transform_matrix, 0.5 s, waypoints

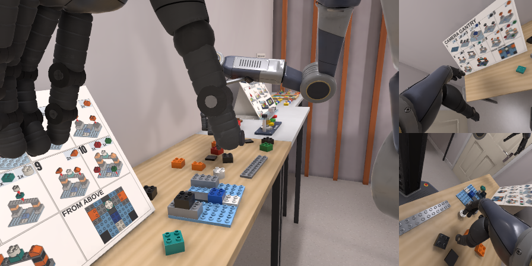R 366 -251 81, 0 0 -100, -13 99 0, 55, tips 15 12 124, 23 81 125, 6 82 126, -10 41 66, -21 40 59. L 349 310 260, 0 0 -100, -100 0 0, 96, tips 15 12 123, 21 -106 124, 4 -106 125, -13 -107 122, -28 -104 102. Base. Camera 276 452 296, 21 -94 -26, -98 -20 -5
right matrix: -0.991 -0.133 0.005 0.366 -0.133 0.991 0.001 -0.251 -0.005 0.000 -1.000 0.081; gripper: 0.055; thumb: 0.015 0.012 0.124; index: 0.023 0.081 0.125; middle: 0.006 0.082 0.126; ring: -0.010 0.041 0.066; little: -0.021 0.040 0.059
left matrix: 0.000 -1.000 -0.002 0.349 -1.000 0.000 -0.001 0.310 0.001 0.002 -1.000 0.260; gripper: 0.096; thumb: 0.015 0.012 0.123; index: 0.021 -0.106 0.124; middle: 0.004 -0.106 0.125; ring: -0.013 -0.107 0.122; little: -0.028 -0.104 0.102
base: 0.000 0.000 0.000

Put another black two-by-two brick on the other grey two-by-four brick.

right matrix: -0.983 -0.182 0.003 0.356 -0.182 0.983 0.000 -0.303 -0.003 0.000 -1.000 0.056; gripper: 0.056; thumb: 0.015 0.011 0.124; index: 0.023 0.082 0.125; middle: 0.006 0.082 0.125; ring: -0.010 0.041 0.067
base: 0.001 0.000 0.001
